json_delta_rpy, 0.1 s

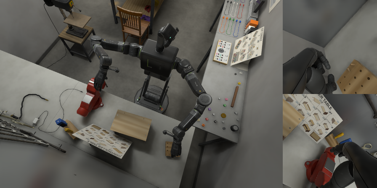R 402 -328 333, 0 -17 -98, 100 0 0, 96, tips 15 -12 123, 21 105 124, 4 106 125, -13 107 121, -28 104 102. L 640 407 126, 6 26 -96, -99 -8 -8, 5, tips 18 -32 107, 18 -62 108, 6 -44 74, -10 -40 66, -22 -39 60. Base. Camera 782 187 1380, -37 -17 -91, -40 92 -1

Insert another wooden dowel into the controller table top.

{"left": {"position": {"x": 5.8, "y": 0.0, "z": -17.0}, "rotation": {"roll": 0.1, "pitch": 0.0, "yaw": 0.5}}}
